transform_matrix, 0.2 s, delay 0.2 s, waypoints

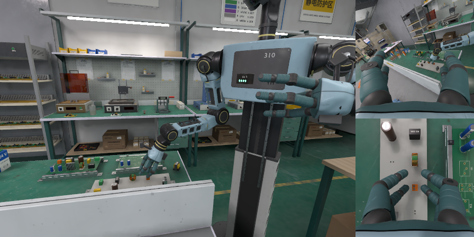R 374 -374 57, 39 -33 -86, -64 -77 0, 25, tips 19 -20 131, 19 20 131, -19 21 131, -19 -21 131. L 404 101 453, 6 -100 -7, -90 -2 -43, 112, tips 19 66 131, 19 -66 131, -19 -66 131, -19 66 131. Base. Camera 826 175 500, -76 -60 -25, -62 78 2
right matrix: 0.657 -0.643 0.395 0.374 -0.550 -0.766 -0.331 -0.374 0.516 0.000 -0.857 0.057; gripper: 0.025; thumb: 0.019 -0.020 0.131; index: 0.019 0.020 0.131; middle: -0.019 0.021 0.131; ring: -0.019 -0.021 0.131
left matrix: -0.427 -0.902 0.061 0.404 -0.090 -0.025 -0.996 0.101 0.900 -0.431 -0.070 0.453; gripper: 0.112; thumb: 0.019 0.066 0.131; index: 0.019 -0.066 0.131; middle: -0.019 -0.066 0.131; ring: -0.019 0.066 0.131
base: 0.000 0.000 0.000

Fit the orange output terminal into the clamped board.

right matrix: 0.646 -0.654 0.395 0.374 -0.559 -0.757 -0.339 -0.374 0.520 -0.002 -0.854 0.041; gripper: 0.010; thumb: 0.019 -0.013 0.131; index: 0.019 0.013 0.131; middle: -0.019 0.015 0.131; ring: -0.019 -0.014 0.131
left matrix: -0.428 -0.902 0.061 0.404 -0.090 -0.024 -0.996 0.100 0.899 -0.432 -0.071 0.452
base: 0.001 0.000 -0.001
